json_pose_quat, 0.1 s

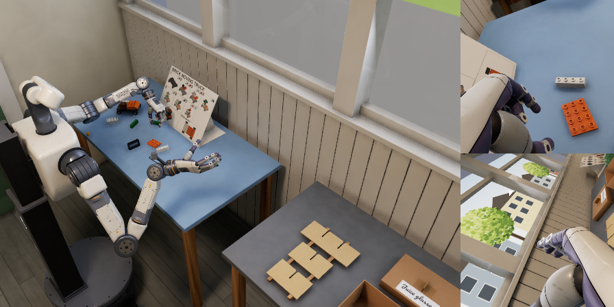R 480 -470 367, 93 -2 36, -2 -100 1, 96, tips 15 -12 123, 21 106 124, 4 106 125, -13 107 122, -28 104 102. L 619 147 90, -25 -8 -96, -31 95 0, 23, tips 15 -20 124, 15 -73 125, 6 -44 74, -10 -40 66, -21 -39 59. Base. Camera -289 -1476 1410, 51 57 -65, 74 -67 -2
{"right": {"position": [0.480, -0.470, 0.367], "rotation": [0.011, 0.565, -0.002, 0.825], "gripper": 0.096, "thumb": [0.015, -0.012, 0.123], "index": [0.021, 0.106, 0.124], "middle": [0.004, 0.106, 0.125], "ring": [-0.013, 0.107, 0.122], "little": [-0.028, 0.104, 0.102]}, "left": {"position": [0.619, 0.147, 0.090], "rotation": [0.131, 0.156, -0.979, 0.022], "gripper": 0.023, "thumb": [0.015, -0.020, 0.124], "index": [0.015, -0.073, 0.125], "middle": [0.006, -0.044, 0.074], "ring": [-0.010, -0.040, 0.066], "little": [-0.021, -0.039, 0.059]}, "base": [0.000, 0.000, 0.000]}

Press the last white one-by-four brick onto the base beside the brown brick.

{"right": {"position": [0.480, -0.470, 0.366], "rotation": [0.010, 0.565, -0.002, 0.825]}, "left": {"position": [0.613, 0.088, 0.080], "rotation": [0.110, 0.014, -0.994, 0.000], "thumb": [0.015, -0.021, 0.124], "ring": [-0.010, -0.041, 0.065]}}
